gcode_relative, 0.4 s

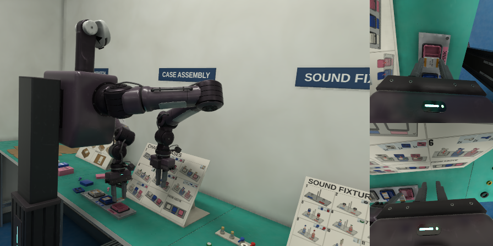R 320 -201 149, 0 0 -100, 1 -100 0, 23. L 214 -51 62, 0 -16 -99, -100 0 0, 40. Base. Camera -439 -958 550, 76 64 -12, 65 -75 8

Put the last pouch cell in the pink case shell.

T2 G91 G1 X-0.4 Y0.7 Z-19.4 A0.0 B0.0 C0.0 S37.6
